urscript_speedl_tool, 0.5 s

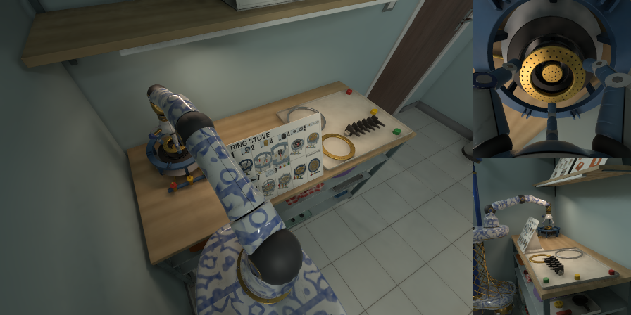R -284 689 626, 0 100 -1, -47 1 88, 104, tips 0 -60 147, 52 30 147, -50 29 146. Base. Camera 1600, 0 79 61, 100 0 0

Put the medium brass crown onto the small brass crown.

speedl(in_tool([0.002, -0.001, 0.007, 0.00, 0.00, 0.00]), a=5)
rq_move(96)
set_thumb([0.000, 0.000, 0.000])
set_index([0.000, 0.000, 0.000])
set_middle([0.000, 0.000, 0.000])
set_base([0.000, 0.000, 0.000])
